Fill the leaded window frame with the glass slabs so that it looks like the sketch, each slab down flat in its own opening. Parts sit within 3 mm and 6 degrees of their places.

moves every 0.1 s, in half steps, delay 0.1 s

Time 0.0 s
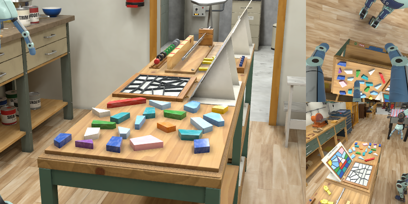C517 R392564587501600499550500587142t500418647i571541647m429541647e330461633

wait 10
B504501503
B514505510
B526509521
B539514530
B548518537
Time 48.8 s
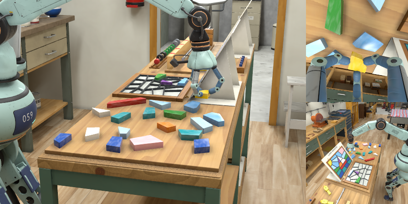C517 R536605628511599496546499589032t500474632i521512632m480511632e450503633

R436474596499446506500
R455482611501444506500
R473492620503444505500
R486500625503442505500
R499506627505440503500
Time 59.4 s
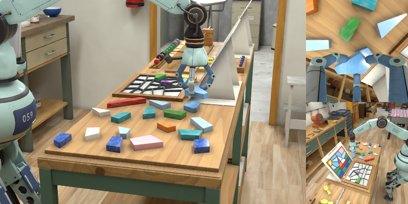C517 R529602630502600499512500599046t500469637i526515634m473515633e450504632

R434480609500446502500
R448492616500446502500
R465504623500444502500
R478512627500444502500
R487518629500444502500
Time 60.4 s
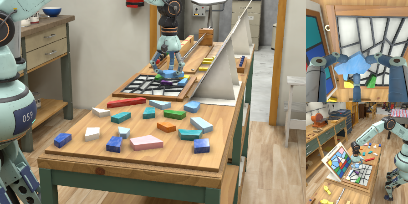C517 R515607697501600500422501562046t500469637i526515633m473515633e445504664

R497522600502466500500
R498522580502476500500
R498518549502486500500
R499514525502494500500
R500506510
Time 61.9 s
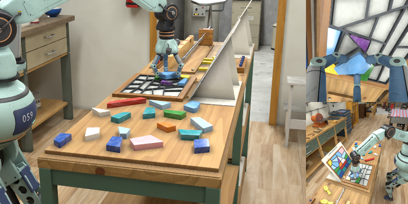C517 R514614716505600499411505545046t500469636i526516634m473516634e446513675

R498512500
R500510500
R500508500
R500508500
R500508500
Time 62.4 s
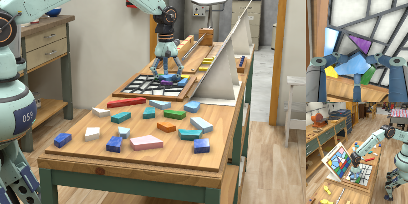C517 R514617716505600499411505545046t500469636i526516634m473516634e446515676

R500506500
R500506500
R500506500
R500502500
hold
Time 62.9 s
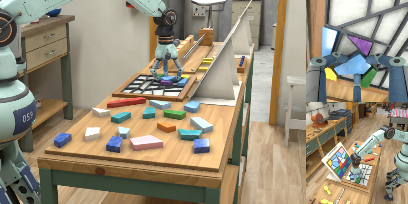C517 R514618716505600499411505545046t500469636i526516634m473516634e447516676

hold
Rt500511495i485494494m515491494
R500498500t500506497i493497498m507496498
R500496500t500499500i501500500m500500501
R500492500t500497500i502501500m498501504
R500486500t500495500i504502502m497502506
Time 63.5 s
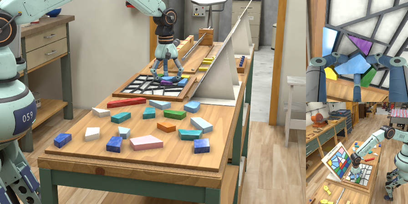C517 R514617716505600499411505545050t500467637i528516634m471517636e447515676

R500482500t500493501i504502503m495503507
R500480500t500497500i502501501m497501502
R500478500t500501499m501499496
R500484500i499499499m503498494
R500490500t500502499
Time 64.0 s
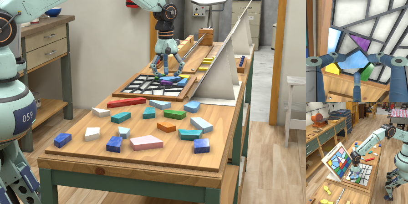C517 R514612716505600499411505545054t500465636i530518636m469518637e445512675

hold
hold
hold
R492500481498502500500
R483500456500506500500
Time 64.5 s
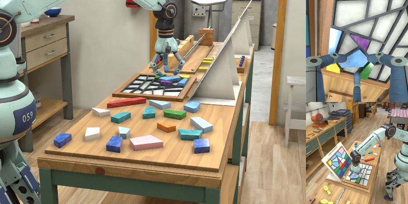C517 R514612714505600498411505545053t500465636i530517636m470517636e445511674

R474498430502512500500
R465498407500516500500
R459494396500520500500
R456490390502522502500
R457486386502524502500
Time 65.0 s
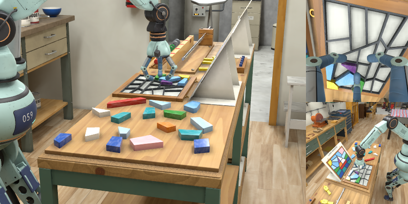C517 R504611690505600499419505559053t500465636i530517636m470517636e440495660

R457484384500524502500
R457484386498526502500
R457486388498526502500
R457492388500528502500
R457496386500528502500
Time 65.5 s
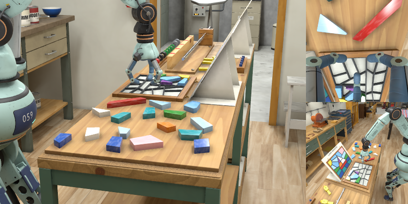C517 R492608658504600500436503577053t500465636i530517636m470517636e432483644

R457500386500528502500
R457502386500528502500
R457502384498528502500
R455504387499528504500
R455506389501526504500
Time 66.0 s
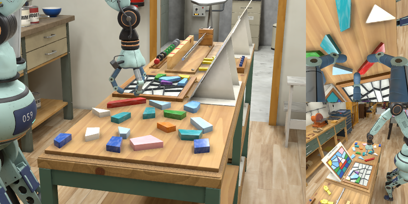C517 R480608627503600500459501591053t500465636i530517636m470517636e425478630

R457506384500526502500
R457508384498526502500
R457508386498526502500
R457508388498526500500
R457510388498524500500
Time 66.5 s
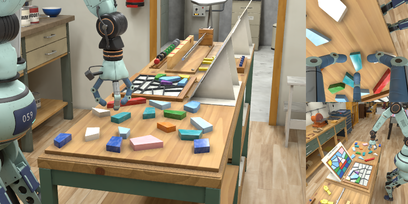C517 R468610595502600500483500598053t500465636i530517636m470517636e421478616

R458510392498520502500
R461510398498518502500
R466510413498516500500
R474510432498512500500
R485508456
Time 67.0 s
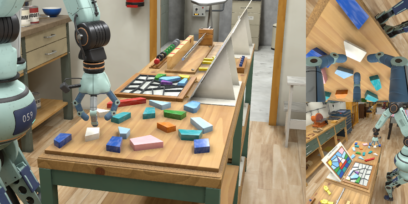C517 R458613570501600500499500600053t500465636i530517636m470517636e419481603

R493506475498502500500
R495504487498502500500
hold
hold
hold
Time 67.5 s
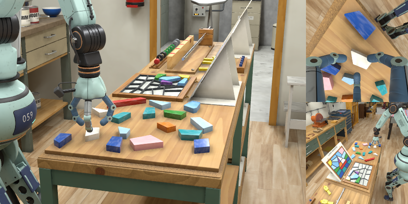C517 R456614566501600500500500600053t500465636i530517636m470517636e419482601

hold
R502512500498494500500
R504524499498488500500
R502530500
R500528500
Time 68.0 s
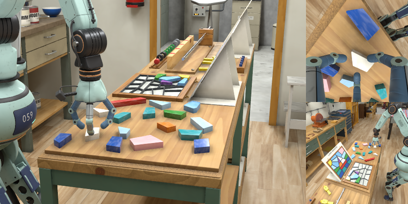C517 R457618566501600499495501600053t500465636i530517636m470517636e422484600

R500518500
R500508500
R500504500
hold
hold
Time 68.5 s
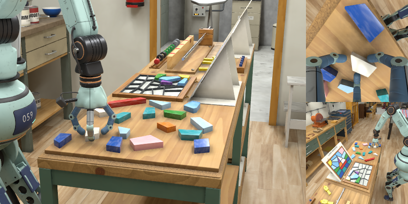C517 R457621566501600499495501600053t500465636i530517636m470517636e423486599

hold
Rt500505497i496498497m504497497
hold
Ri496498498m504498498
Ri497498499m503499499
Rt500501500i495497500m505498500
Rt500500501i499500500m505497500
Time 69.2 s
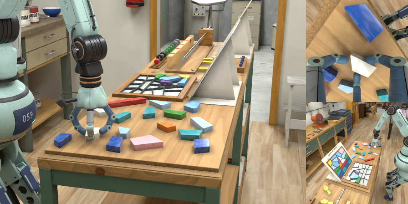C517 R457621566501600499495501600043t500470633i526515633m475514633e423486599

Ri496498498m504498498
Rt500503499i491495494m508495494
Rt500508496i485492491m513493491
Rt500509496i484492491m515493491
Rm515495492
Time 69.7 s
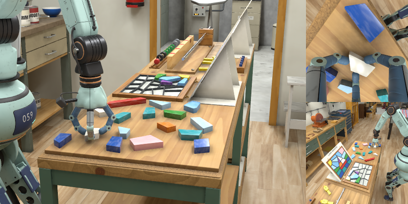C517 R457621566501600499495501600037t500474632i526512632m476509631e423486599

Rt500505498
Ri484494491m515498493
hold
Rm515499493
hold
Ri484493491
R501488504m515500493
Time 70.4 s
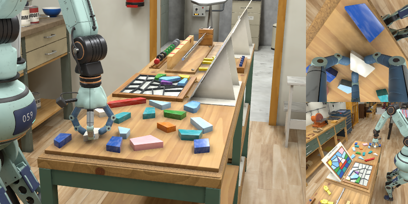C517 R457621566501600499495501600036t500475632i526512632m476508631e423486599

R502468512502498500500
R511454536502500500500
R524450569500504502500
R533454593500506502500m515500493
R538464611500506500500i483493491
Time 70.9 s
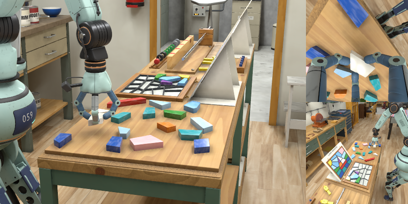C517 R461610580500600499497501600036t500475632i526512632m477508631e419478610

R539470617500506500500m515501493
R540470619502506500500
R542470618502506500500
R542474618502506500500
R543482622502506500500
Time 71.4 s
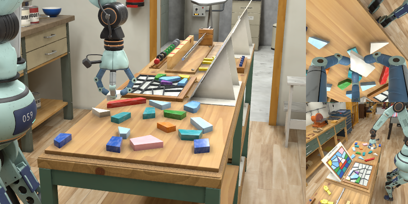C517 R472602612500600498503502600036t500475632i526511632m477509631e418474625

R543492624504506499500i482493490
R541504622504506499500m516501493
R543510622502506500500
R543514622502504500500i483494490m516502493
R543518622502504500500
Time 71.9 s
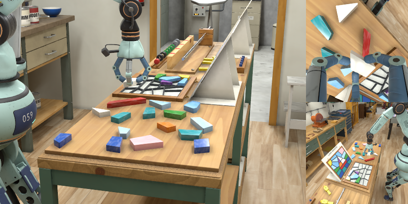C517 R484602646501600499508501600036t500475632i527512632m477509631e425477638

R543520622502506500500
R542522620502506500500
R542524620t500503499i481493490
R539526617504502499500
R535526603504504499500i481494490
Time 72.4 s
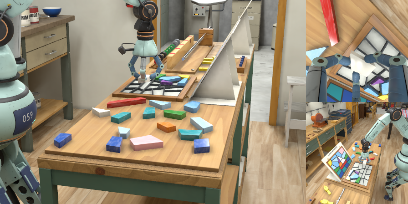C517 R495608678500600499512501599036t500476632i527512633m477510631e435488654

R529526582502504500500
R520522559
R513518536502502498500
R507510515
R503504505i481494489
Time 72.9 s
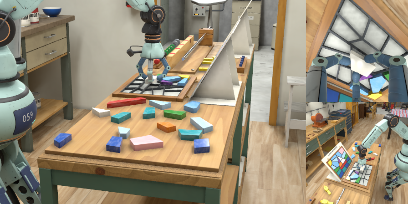C517 R500613692501600500515500599036t500476632i527512633m477510631e440496662

R500502502
hold
hold
hold
R500502500500502500500i481495489
R502506498498506502500t500502499
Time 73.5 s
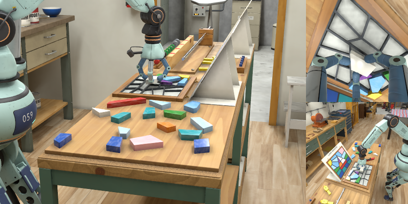C517 R500614693501600500515500599036t500476632i527512633m477510631e440496662

R502510498496510503500
R502512498
R500510500
R500508500
R500508500m515501493
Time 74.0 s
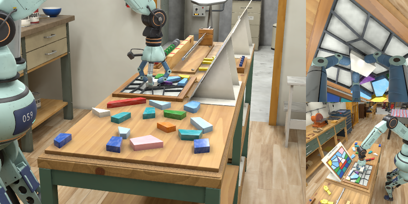C517 R500616692500600498520502598036t500476632i527512632m477510631e442498663

R500510500
R500510500
R500508500500500502500i480495489
R500506500
R500504500t500501499
